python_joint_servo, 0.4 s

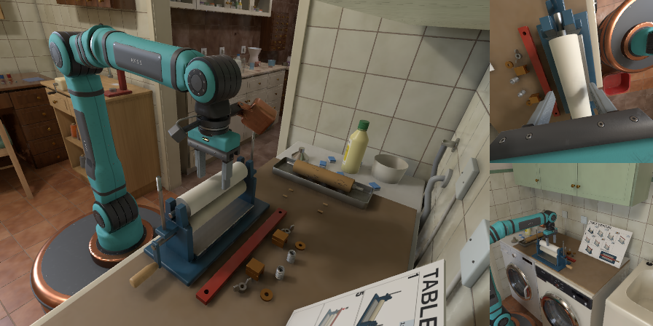R joints 30 -6 99 0 87 -91, 522 -269 182, 0 0 -100, -87 49 0, 64. Base. Camera 626 -764 510, -6 87 -49, 99 10 7
arm.servo_j([0.532, -0.105, 1.720, 0.005, 1.526, -1.593])
arm.gripper.move(0.064)
base.move(0.000, 0.000, 0.000)

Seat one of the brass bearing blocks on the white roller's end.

arm.servo_j([0.569, 0.053, 1.550, 0.005, 1.540, -1.630])
arm.gripper.move(0.047)
